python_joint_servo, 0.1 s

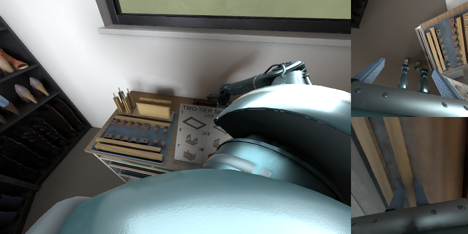R joints 66 81 -110 64 -71 49 -60, 311 -642 27, 0 0 -100, 59 -81 0, 22. L joints 121 28 -107 73 116 -97 43, 526 169 436, 0 0 -100, 0 -100 0, 110. Torso joints 424. Base. Head -42 47. Camera 89 -53 612, 51 -46 -73, -67 -74 0
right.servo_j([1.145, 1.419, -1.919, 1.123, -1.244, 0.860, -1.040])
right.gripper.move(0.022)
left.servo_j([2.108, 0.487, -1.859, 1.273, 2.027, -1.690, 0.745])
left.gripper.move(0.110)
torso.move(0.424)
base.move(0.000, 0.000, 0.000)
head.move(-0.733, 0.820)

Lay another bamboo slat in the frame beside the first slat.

right.gripper.move(0.034)
